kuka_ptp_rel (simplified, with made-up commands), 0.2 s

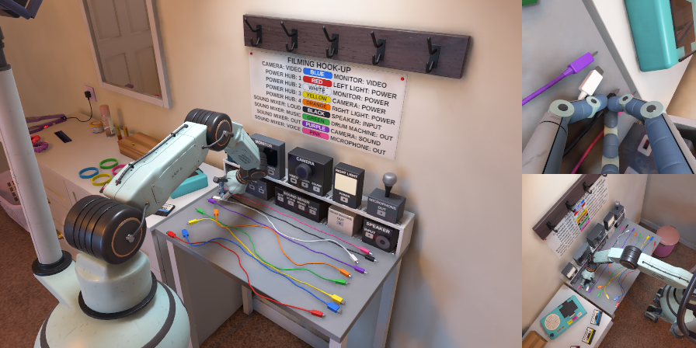R joints -11 70 66 -119 -51 115, 599 299 17, -1 70 -71, 86 37 35, 4, tips 0 -11 146, 5 3 143, -11 9 146. Torso joints 318. Base. Camera -289 -666 863, 65 56 -51, 64 -77 -4

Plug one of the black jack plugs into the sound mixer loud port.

PTP_REL {A1 -0.04, A2 -0.17, A3 0.10, A4 -0.03, A5 0.00, A6 0.09}
GRIP(0.0)
